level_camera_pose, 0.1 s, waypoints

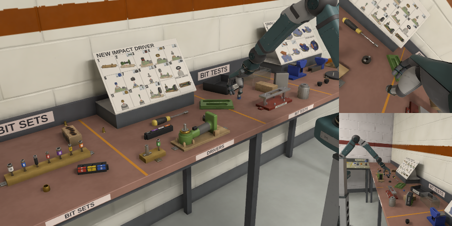R 297 554 1489, 0 100 -1, -53 1 85, 32, tips 15 23 124, 21 70 125, 4 70 125. Base. Camera 690, -2 40 92, 100 4 0
R574638622500600499447501585032t500500500i500500500m500500500 B500500500

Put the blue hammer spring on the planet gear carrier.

R578639635500600500447500585033
